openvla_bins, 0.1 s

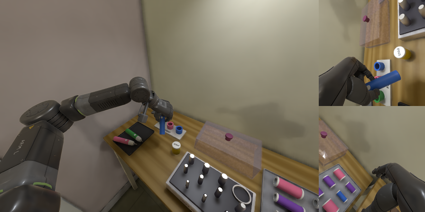R 479 157 141, 7 83 55, 41 -53 75, 96, tips 15 -12 123, 21 106 124, 4 106 125, -13 107 122, -28 104 102. L 17 71 532, -9 58 81, -100 -4 -8, 10, tips 15 -29 124, 15 -63 125, 7 -45 62, -10 -42 56, -22 -42 51. Base. Head 24 25. Camera 500, -7 -83 -55

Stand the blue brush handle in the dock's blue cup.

128 128 128 128 128 128 255 128 128 128 128 128 128 128 128 128 128 128 128 128 128 128 133 128 126 141 137 128 0 128 128 128 128 128 128 128 128 128 128 128 128 128 128 128 128 128 128 128 128
